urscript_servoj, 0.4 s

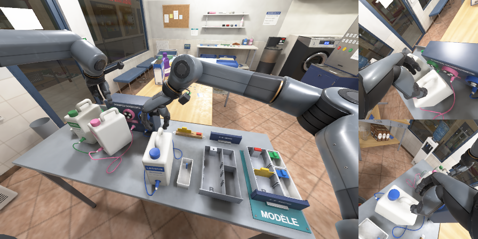R joints 91 45 -70 91 -64 63 152, 458 100 1183, -1 -2 -100, 1 100 -2, 37, tips 17 20 123, 26 73 125, 6 73 124, -13 40 67. L joints 125 79 -123 83 -92 73 -106, 620 373 1195, -1 -2 -100, -62 -78 2, 52, tips 17 -12 123, 27 -81 125, 6 -81 124, -13 -40 67. Torso joints 716. Base. Camera 135 5 1481, 77 3 -63, 4 -100 0
servoj([1.5946, 0.7939, -1.2264, 1.5835, -1.1172, 1.0962, 2.6562]) # right
rq_move(158) # right
set_thumb([0.017, 0.020, 0.123]) # right
set_index([0.026, 0.073, 0.125]) # right
set_middle([0.006, 0.073, 0.124]) # right
set_ring([-0.013, 0.040, 0.067]) # right
servoj([2.1836, 1.3796, -2.1495, 1.4491, -1.6025, 1.2817, -1.8500]) # left
rq_move(117) # left
set_thumb([0.017, -0.012, 0.123]) # left
set_index([0.027, -0.081, 0.125]) # left
set_middle([0.006, -0.081, 0.124]) # left
set_ring([-0.013, -0.040, 0.067]) # left
set_torso([0.716])
set_base([0.000, 0.000, 0.0000])

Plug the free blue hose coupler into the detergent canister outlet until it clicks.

servoj([1.5934, 0.7872, -1.2392, 1.5946, -1.1473, 1.0553, 2.6907]) # right
set_thumb([0.017, 0.019, 0.123]) # right
set_index([0.026, 0.074, 0.124]) # right
servoj([2.1491, 1.4151, -2.1465, 1.4437, -1.6561, 1.2868, -1.8084]) # left
rq_move(116) # left
set_thumb([0.017, -0.013, 0.123]) # left
set_base([0.000, 0.000, 0.0003])
